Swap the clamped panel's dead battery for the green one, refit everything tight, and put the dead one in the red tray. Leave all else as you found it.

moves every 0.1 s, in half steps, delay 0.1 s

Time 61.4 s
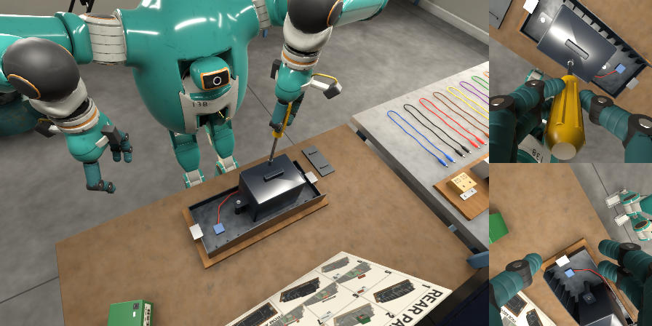C556 R436610315500600500504500600055t500463646i512535647m488535647e366562339 L518597341501600500436501423013t500515645i512487646m488483646e560558396

L443502465500610502500e449498465
L445504465500610502500e447498469
L453512465498610500500e453512467
L461524467498610500500e463524469
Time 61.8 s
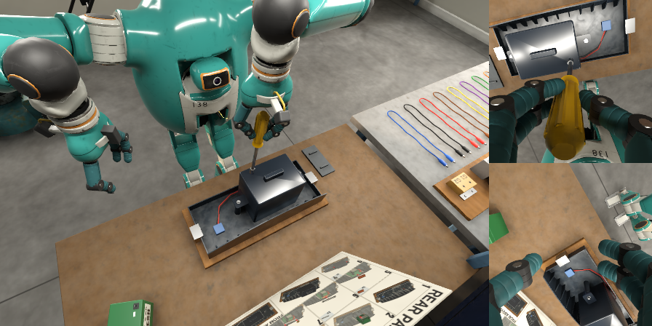C556 R436610315500600500504500600055t500463646i512535647m488535647e366561339 L505598333500600501400500496013t500515644i512487645m488483646e548559389

L479536470500608500500
L494538478500608502500
L504540484498610502500
L510542486498612500500t500480490i500512495m500520491
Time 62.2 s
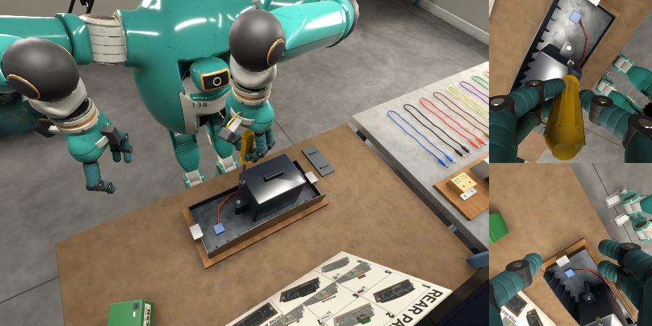C556 R436610315500600500504500600055t500463646i512535647m488535647e366562338 L502606327500600501429499570013t500515644i512487645m488483646e546567384

L510542486498610500500
L508540488500602500500
L506526492500564500500
L502508498500522500500i500513495m500521491
